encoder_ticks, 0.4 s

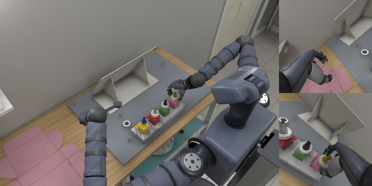R joints 111 49 -117 139 52 -72 94, 431 -149 986, 0 -1 -100, 100 7 0, 46, tips 15 16 124, 24 77 126, 6 77 126, -10 40 66, -22 39 60. L joints 103 80 -83 117 81 -75 33, 493 348 1114, 1 0 -100, -100 10 -1, 48, tips 15 -15 125, 24 -78 126, 6 -78 125, -10 -41 66, -21 -39 59. Torso joints 697. Base. Camera -85 600 1985, 50 -45 -74, -67 -74 1
3312,2606,720,3625,2645,1226,3120,46,15,16,124,24,77,126,6,77,126,-10,40,66,-22,39,60,3219,2953,1101,3377,2970,1200,2427,48,15,-15,125,24,-78,126,6,-78,125,-10,-41,66,-21,-39,59,697,0,0,2048

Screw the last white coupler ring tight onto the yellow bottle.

3312,2621,717,3624,2641,1253,3082,39,15,21,124,24,72,126,6,72,126,-10,40,66,-21,39,60,3219,2953,1101,3377,2970,1199,2427,47,15,-15,125,24,-78,126,6,-79,126,-10,-41,66,-21,-39,59,697,0,0,2048
